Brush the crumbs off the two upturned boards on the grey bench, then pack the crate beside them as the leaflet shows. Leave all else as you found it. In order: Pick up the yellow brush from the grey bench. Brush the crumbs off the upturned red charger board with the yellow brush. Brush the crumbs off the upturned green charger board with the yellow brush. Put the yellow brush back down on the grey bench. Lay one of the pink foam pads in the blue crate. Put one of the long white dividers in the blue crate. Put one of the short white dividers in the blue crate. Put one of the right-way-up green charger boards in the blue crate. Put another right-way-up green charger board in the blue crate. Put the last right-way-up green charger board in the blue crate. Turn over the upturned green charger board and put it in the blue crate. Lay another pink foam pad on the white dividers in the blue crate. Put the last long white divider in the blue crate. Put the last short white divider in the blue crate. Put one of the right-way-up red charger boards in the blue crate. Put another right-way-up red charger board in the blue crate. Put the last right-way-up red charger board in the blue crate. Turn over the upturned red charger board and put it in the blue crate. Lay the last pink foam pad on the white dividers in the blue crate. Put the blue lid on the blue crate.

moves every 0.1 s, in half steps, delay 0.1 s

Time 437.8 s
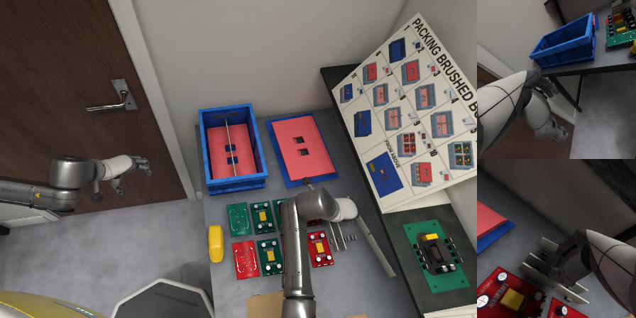C561 R577729327507600501598493516012t516537634i526565635m507564635r489544571e528684236 L413714349504600496433500426080t511497634i525401635m507400635r488400631e306653322

Rt501504501m500494500
Rt501503500i500496500m500494499
Rt501504500i500496500m500495499
Rt500501500m499499500
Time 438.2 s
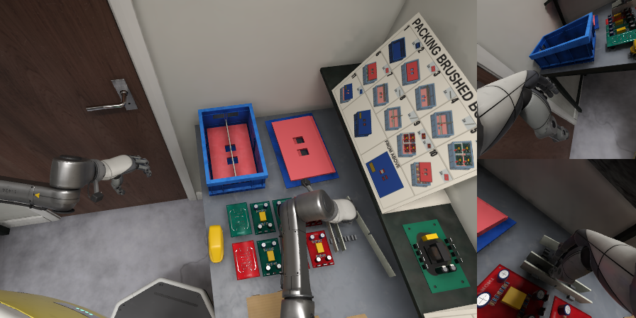C561 R577730327507600501598493516002t517541635i526560635m507558636r489544571e528684236 L413714349504600496433500426080t511497634i525401635m507400635r488400631e306653322

Ri499497500m499499499
Rt501507497i499498499m499496498
Rt501514495i498496498m499492496r500500497
Rt502518493i498494497m499490496
